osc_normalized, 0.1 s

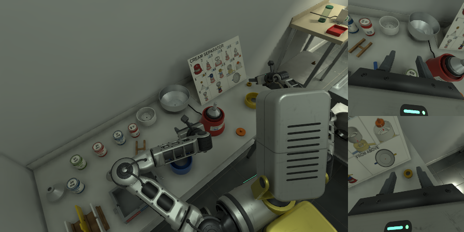R 630 -546 77, 78 -7 -63, -9 -100 0, 55. L 462 81 172, 81 -2 -58, -2 -100 1, 56. Base. Camera 22 306 873, 58 -24 -78, -45 -89 -6

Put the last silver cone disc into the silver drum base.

[0.000, 0.000, 0.000, 0.000, 0.000, 0.000, 0.01, 0.005, 0.134, -0.022, 0.000, 0.004, 0.112, -0.02, 0.000, 0.000, 0.000]
